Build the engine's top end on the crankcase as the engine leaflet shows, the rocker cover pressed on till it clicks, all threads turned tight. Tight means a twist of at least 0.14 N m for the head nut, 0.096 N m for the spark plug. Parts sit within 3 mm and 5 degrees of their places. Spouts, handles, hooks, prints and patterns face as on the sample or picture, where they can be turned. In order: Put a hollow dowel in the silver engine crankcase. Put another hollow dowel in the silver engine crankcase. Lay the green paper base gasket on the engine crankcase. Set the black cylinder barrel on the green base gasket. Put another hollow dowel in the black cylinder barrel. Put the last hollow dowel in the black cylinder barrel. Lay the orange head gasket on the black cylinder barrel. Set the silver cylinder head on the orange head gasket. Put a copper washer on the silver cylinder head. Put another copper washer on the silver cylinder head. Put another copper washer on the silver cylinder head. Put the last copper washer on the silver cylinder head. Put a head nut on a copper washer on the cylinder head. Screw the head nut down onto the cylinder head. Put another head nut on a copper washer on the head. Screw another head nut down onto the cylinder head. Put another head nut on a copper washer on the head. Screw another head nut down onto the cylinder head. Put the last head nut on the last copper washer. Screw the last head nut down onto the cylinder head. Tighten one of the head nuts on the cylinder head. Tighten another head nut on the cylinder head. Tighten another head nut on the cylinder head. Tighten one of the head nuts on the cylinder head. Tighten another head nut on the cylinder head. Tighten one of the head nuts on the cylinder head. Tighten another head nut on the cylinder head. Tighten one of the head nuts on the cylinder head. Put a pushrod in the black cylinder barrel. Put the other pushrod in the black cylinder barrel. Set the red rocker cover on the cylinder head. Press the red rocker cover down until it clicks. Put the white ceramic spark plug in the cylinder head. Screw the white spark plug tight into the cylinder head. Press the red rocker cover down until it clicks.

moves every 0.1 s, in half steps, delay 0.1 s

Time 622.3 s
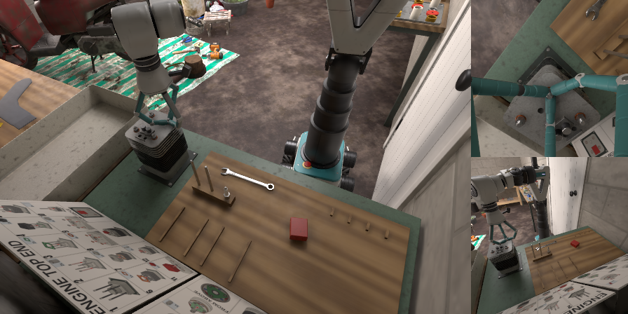C551 R443630381500600499472499404003t500492665i508503666m494505667e442566473

Rt500499500i501501500
Rt500498500m497501499
R504500500t500496501i503503501m494502500
Rt500496502
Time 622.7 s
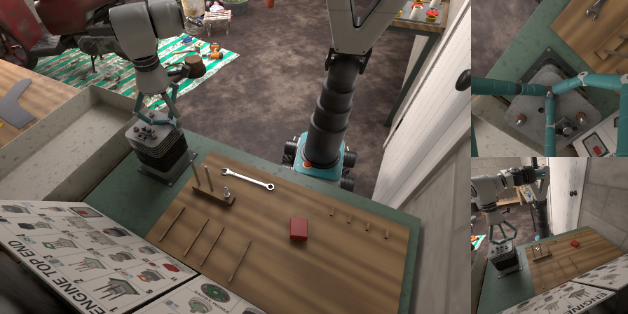C551 R443630381501600500472500404010t500489665i511505666m492506667e442566473

hold
Rt500498502
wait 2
R502484501
R501466498t500499501
